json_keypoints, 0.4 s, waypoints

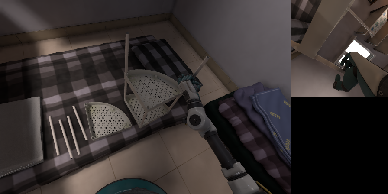R 618 -422 538, 66 -75 1, 75 66 9, 19, tips 17 23 106, 17 71 108, 6 43 74, -10 40 66, -22 39 60. Base. Head -17 32. Camera 314 -30 1018, 44 -25 -86, -26 -96 15
{"arm": {"points": [538.5, -332.1, 537.0, 603.1, -435.1, 536.2, 632.5, -409.2, 539.6], "thumb": [16.8, 22.9, 106.2], "index": [16.7, 71.3, 107.6], "middle": [6.3, 43.3, 74.1], "ring": [-10.0, 40.2, 65.9], "little": [-21.5, 39.2, 59.6]}, "base": [0.0, 0.0, 0.000], "head": [-0.301, 0.555]}

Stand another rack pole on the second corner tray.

{"arm": {"points": [511.2, -301.2, 553.3, 575.6, -404.4, 552.4, 605.4, -378.1, 555.9], "thumb": [16.4, 23.0, 105.8], "index": [16.6, 71.3, 107.6], "middle": [6.3, 43.3, 74.2], "ring": [-10.0, 39.8, 66.2], "little": [-21.3, 39.2, 59.7]}, "base": [0.0, 0.1, 0.000]}
